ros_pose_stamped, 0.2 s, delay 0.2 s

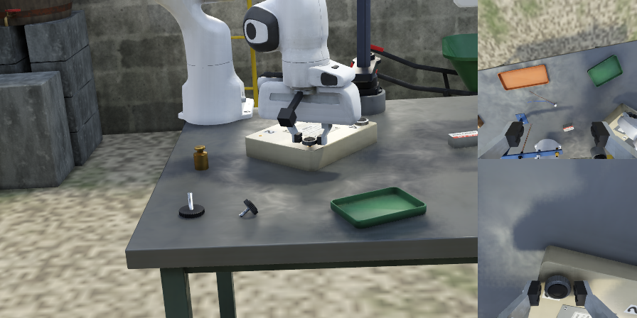R 399 -66 61, 0 0 -100, -25 -97 0, 38. L 623 293 300, 0 0 -100, 0 -100 0, 80. Camera 1753 177 504, -91 -26 -33, -25 97 -8
right_pose: {position: {x: 0.3987, y: -0.0658, z: 0.0607}, orientation: {x: -0.992, y: 0.125, z: -0.001, w: 0.001}}
right_gripper: {position: 0.0381}
left_pose: {position: {x: 0.6231, y: 0.2933, z: 0.3000}, orientation: {x: -1.000, y: 0.000, z: 0.000, w: 0.000}}
left_gripper: {position: 0.0800}

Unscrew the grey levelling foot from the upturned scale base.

right_pose: {position: {x: 0.3980, y: -0.0657, z: 0.0609}, orientation: {x: -0.890, y: 0.456, z: -0.001, w: 0.001}}
right_gripper: {position: 0.0271}
